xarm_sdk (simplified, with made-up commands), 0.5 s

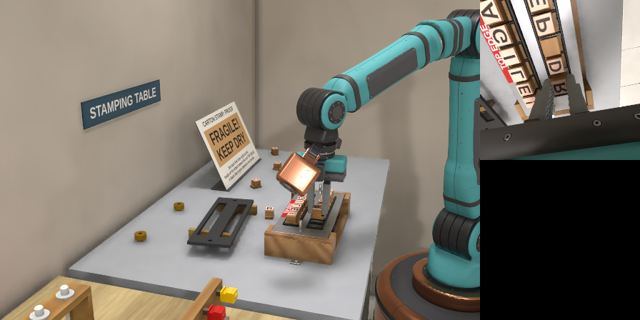R 556 369 91, 0 0 -100, -95 31 0, 20. Camera 715 1428 527, 1 -96 -29, -100 -1 -1
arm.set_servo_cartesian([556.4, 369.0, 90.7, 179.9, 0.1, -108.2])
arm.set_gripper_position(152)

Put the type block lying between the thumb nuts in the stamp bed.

arm.set_servo_cartesian([556.8, 368.6, 76.8, 180.0, 0.2, -108.2])
arm.set_gripper_position(284)
